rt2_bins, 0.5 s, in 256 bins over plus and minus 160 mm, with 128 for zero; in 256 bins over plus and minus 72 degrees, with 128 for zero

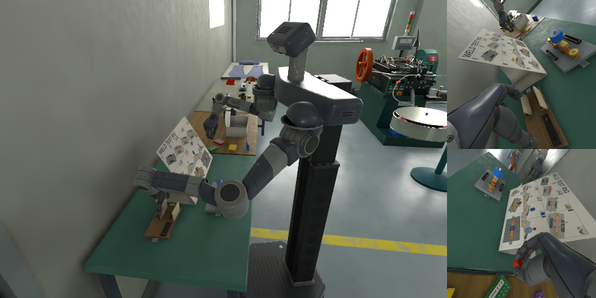R 326 -511 126, 7 -6 -100, 60 80 0, 11, tips 14 32 124, 24 58 125, 6 59 125, -10 43 56, -22 41 51. L 573 95 123, 8 -1 -100, 16 99 0, 90, tips 15 6 125, 24 -99 125, 7 -100 125, -10 -40 66, -21 -39 59. Base. Camera 404 918 805, -9 -88 -47, -99 11 -2

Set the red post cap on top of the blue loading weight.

0 153 195 129 128 127 148 255 129 128 128 128 128 128 128 128 128 128 128 128 128 128 128 139 72 105 125 113 117 16 128 128 128 128 128 128 128 128 128 128 128 128 128 128 128 128 128 128
